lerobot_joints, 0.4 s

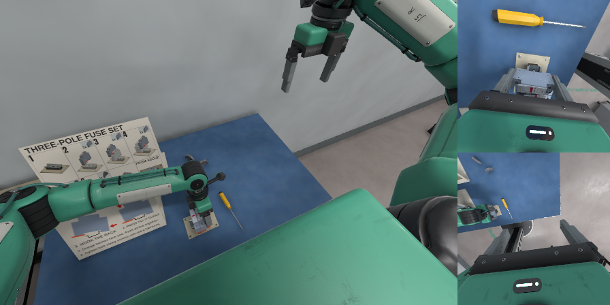R joints 102 72 -71 118 -71 115 -129, 437 -380 489, 0 0 -100, 0 -100 0, 110. L joints 67 11 -101 99 76 -78 2, 396 -55 54, -20 0 -98, -98 -2 20, 78. Torso joints 738. Base. Camera 126 -33 724, 58 -25 -77, -40 -92 0
{"right_j1.pos": 102.5, "right_j2.pos": 71.7, "right_j3.pos": -70.6, "right_j4.pos": 117.7, "right_j5.pos": -70.6, "right_j6.pos": 115.2, "right_j7.pos": -128.9, "right_grip.pos": 100, "left_j1.pos": 66.9, "left_j2.pos": 11.4, "left_j3.pos": -101.3, "left_j4.pos": 99.4, "left_j5.pos": 76.0, "left_j6.pos": -78.5, "left_j7.pos": 1.6, "left_grip.pos": 71, "t1.pos": 737.6, "forward.pos": 0.0, "left.pos": 0.0, "turn_left.pos": 0.0}

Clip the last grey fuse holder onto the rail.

{"right_j1.pos": 102.5, "right_j2.pos": 71.7, "right_j3.pos": -70.6, "right_j4.pos": 117.7, "right_j5.pos": -70.6, "right_j6.pos": 115.2, "right_j7.pos": -128.9, "right_grip.pos": 100, "left_j1.pos": 68.1, "left_j2.pos": 10.8, "left_j3.pos": -104.6, "left_j4.pos": 103.9, "left_j5.pos": 67.7, "left_j6.pos": -77.5, "left_j7.pos": 8.8, "left_grip.pos": 62, "t1.pos": 737.8, "forward.pos": 0.1, "left.pos": -0.1, "turn_left.pos": 0.0}
